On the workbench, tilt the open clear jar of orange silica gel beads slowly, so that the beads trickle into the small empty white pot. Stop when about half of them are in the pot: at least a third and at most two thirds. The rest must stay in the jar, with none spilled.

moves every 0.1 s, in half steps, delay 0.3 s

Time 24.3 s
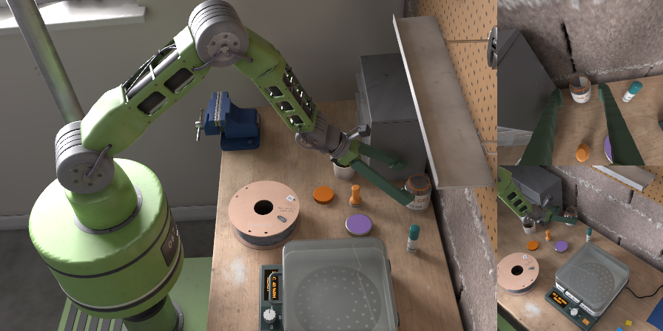C545 R569792512575567497496500400100e462653501

R467432500
R478452502
R490478501
hold
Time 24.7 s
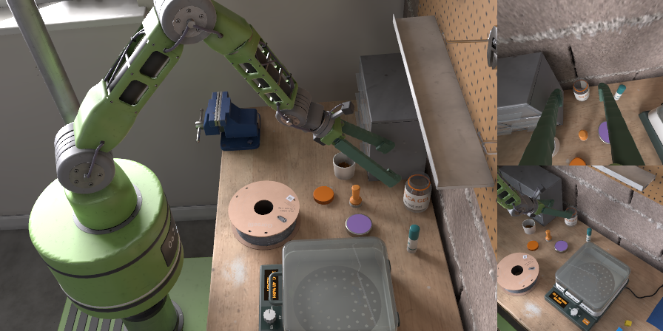C545 R561776512574567497496500400100e452640500

hold
hold
hold
hold
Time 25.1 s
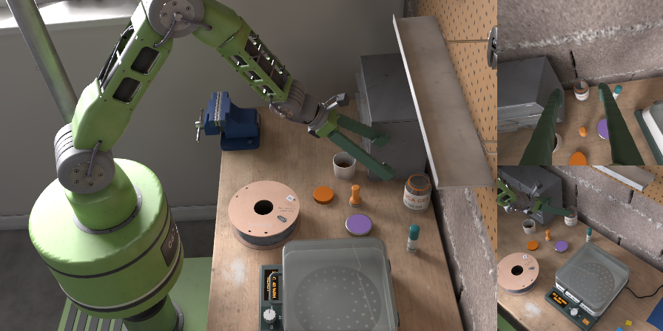C545 R559771512574567497496500400100e446636499

hold
hold
hold
hold
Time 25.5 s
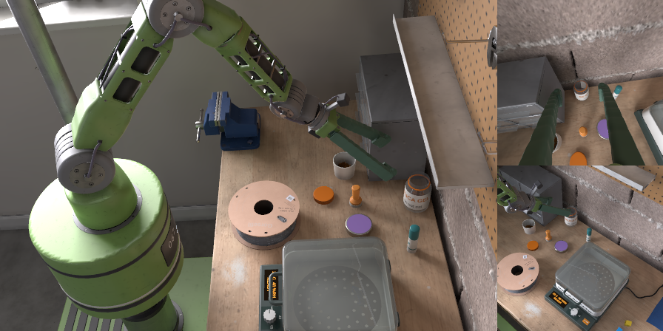C545 R559771512574567497496500400100e446636499

hold
hold
hold
hold
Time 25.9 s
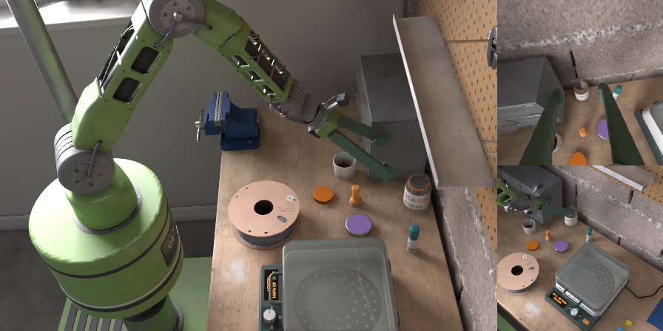C545 R559771512574567497496500400100e446636499

done
